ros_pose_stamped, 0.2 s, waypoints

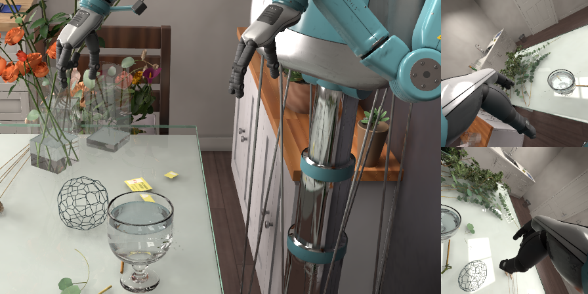R 430 -363 373, -1 -1 -100, 100 -4 -1, 37, tips 15 11 125, 15 83 125, 6 43 74. L 345 20 456, 0 0 -100, -100 0 0, 96, tips 15 12 123, 21 -106 124, 4 -106 125. Camera 1351 728 927, -71 -55 -44, -63 77 6
right_pose: {position: {x: 0.4303, y: -0.3627, z: 0.3731}, orientation: {x: -0.720, y: -0.693, z: 0.004, w: 0.001}}
right_gripper: {position: 0.0367}
right_thumb: {thumb_x: 0.0153, thumb_y: 0.0114, thumb_z: 0.1246}
right_index: {index_x: 0.0151, index_y: 0.0827, index_z: 0.1255}
right_middle: {middle_x: 0.0061, middle_y: 0.0435, middle_z: 0.0742}
left_pose: {position: {x: 0.3450, y: 0.0197, z: 0.4556}, orientation: {x: 0.707, y: -0.708, z: 0.002, w: 0.000}}
left_gripper: {position: 0.0960}
left_thumb: {thumb_x: 0.0152, thumb_y: 0.0120, thumb_z: 0.1231}
left_index: {index_x: 0.0212, index_y: -0.1057, index_z: 0.1242}
left_middle: {middle_x: 0.0041, middle_y: -0.1062, middle_z: 0.1253}

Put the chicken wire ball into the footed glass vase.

right_pose: {position: {x: 0.4561, y: -0.3426, z: 0.3351}, orientation: {x: -0.775, y: -0.631, z: 0.003, w: -0.003}}
right_gripper: {position: 0.0365}
right_thumb: {thumb_x: 0.0153, thumb_y: 0.0115, thumb_z: 0.1246}
right_index: {index_x: 0.0151, index_y: 0.0825, index_z: 0.1255}
right_middle: {middle_x: 0.0062, middle_y: 0.0435, middle_z: 0.0743}
left_pose: {position: {x: 0.3446, y: 0.0529, z: 0.4556}, orientation: {x: 0.707, y: -0.707, z: 0.000, w: 0.000}}
